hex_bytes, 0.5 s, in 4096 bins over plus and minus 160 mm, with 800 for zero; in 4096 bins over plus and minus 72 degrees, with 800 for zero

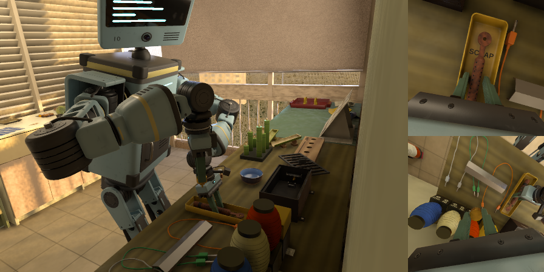R -29 320 635, 0 100 0, -16 0 99, 26. L 15 585 876, 28 95 -15, -48 1 -88, 32. Base. Camera 609, -2 32 95, 100 6 0

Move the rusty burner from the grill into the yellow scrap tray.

800800800800800800FFF839800757800800800B57800800800
